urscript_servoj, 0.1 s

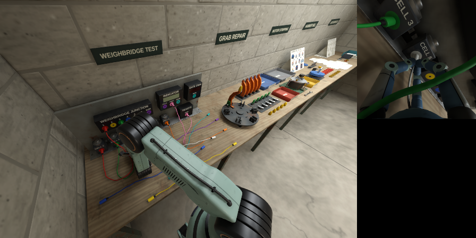R joints -24 61 109 25 -77 57, 619 182 894, 99 0 -16, 7 -87 48, 2, tips 0 -10 147, 4 3 144, -10 7 147. Torso joints 310. Base. Camera 40 167 1567, 62 -38 -69, -52 -85 0
servoj([-0.4275, 1.0696, 1.9048, 0.4425, -1.3484, 0.9876])
rq_move(252)
set_thumb([0.000, -0.010, 0.147])
set_index([0.004, 0.003, 0.144])
set_middle([-0.010, 0.007, 0.147])
set_torso([0.310])
set_base([0.000, 0.000, 0.0000])

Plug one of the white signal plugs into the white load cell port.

servoj([-0.4293, 1.0687, 1.9092, 0.4429, -1.3530, 0.9882])
rq_move(255)
set_thumb([0.000, -0.005, 0.144])
set_index([0.002, 0.001, 0.143])
set_middle([-0.001, 0.001, 0.142])
set_base([0.000, 0.000, 0.0002])
